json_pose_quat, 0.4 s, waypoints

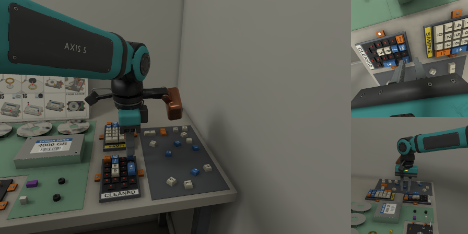R 582 174 44, 1 0 -100, 64 77 0, 24. Camera 255 -191 379, 74 51 -45, 60 -80 7
{"arm": {"position": [0.582, 0.174, 0.044], "rotation": [0.003, 0.338, 0.941, 0.000], "gripper": 0.024}}

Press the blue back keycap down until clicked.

{"arm": {"position": [0.587, 0.180, 0.027], "rotation": [0.002, 0.338, 0.941, 0.001]}}
